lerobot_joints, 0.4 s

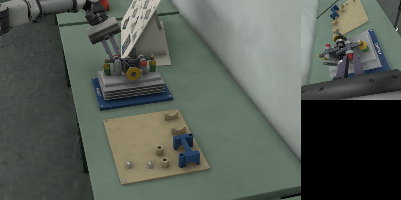R joints -68 88 95 64 41 91 -55, 756 215 973, -2 -75 -66, -88 33 -34, 14. Torso joints 689. Base. Camera 82 -1002 1695, 47 69 -55, 83 -56 -1
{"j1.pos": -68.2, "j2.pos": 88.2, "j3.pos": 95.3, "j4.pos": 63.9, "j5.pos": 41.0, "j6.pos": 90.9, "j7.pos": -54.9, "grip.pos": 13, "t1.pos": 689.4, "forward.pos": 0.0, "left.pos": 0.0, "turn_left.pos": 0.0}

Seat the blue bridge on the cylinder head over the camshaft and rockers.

{"j1.pos": -68.2, "j2.pos": 88.1, "j3.pos": 95.3, "j4.pos": 63.9, "j5.pos": 41.0, "j6.pos": 90.9, "j7.pos": -54.9, "grip.pos": 23, "t1.pos": 689.4, "forward.pos": 0.0, "left.pos": 0.0, "turn_left.pos": 0.0}
